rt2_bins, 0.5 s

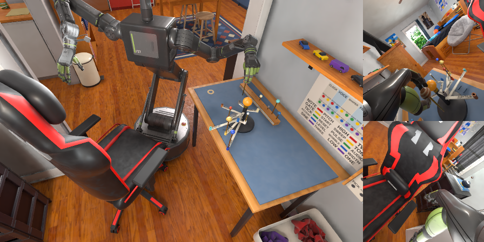R 379 -289 989, 0 0 -100, 100 0 0, 96, tips 15 -12 123, 21 106 124, 4 106 125, -13 107 122, -28 104 102. L 101 601 950, 40 10 -91, -89 -21 -41, 26, tips 15 -27 124, 24 -68 125, 6 -67 125, -10 -42 57, -22 -41 51. Base. Camera 1065 530 1604, -64 -21 -74, -30 95 -1

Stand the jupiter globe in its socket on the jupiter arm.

0 128 128 128 128 128 128 0 128 128 128 128 128 128 128 128 128 128 128 128 128 128 128 166 60 120 129 129 87 225 128 128 128 128 128 128 128 128 128 127 127 127 128 128 128 128 128 128
